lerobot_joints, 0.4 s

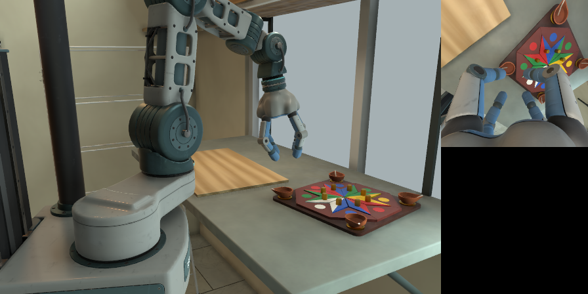R joints -61 21 1 118 15 54 87, 437 311 138, 18 -5 -98, 48 -87 13, 55, tips 0 -37 157, 37 0 157, 0 37 158, -36 0 157. Torso joints 584. Base. Camera 175 -570 368, 10 97 -23, 99 -11 -2
{"j1.pos": -60.8, "j2.pos": 21.2, "j3.pos": 0.5, "j4.pos": 117.8, "j5.pos": 15.5, "j6.pos": 54.2, "j7.pos": 87.2, "grip.pos": 34, "thumb_x.pos": 0.0, "thumb_y.pos": -36.8, "thumb_z.pos": 157.3, "index_x.pos": 36.8, "index_y.pos": 0.0, "index_z.pos": 157.0, "middle_x.pos": 0.0, "middle_y.pos": 36.9, "middle_z.pos": 157.7, "ring_x.pos": -36.5, "ring_y.pos": 0.0, "ring_z.pos": 157.0, "t1.pos": 584.3, "forward.pos": 0.0, "left.pos": 0.0, "turn_left.pos": 0.0}

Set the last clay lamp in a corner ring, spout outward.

{"done": true}
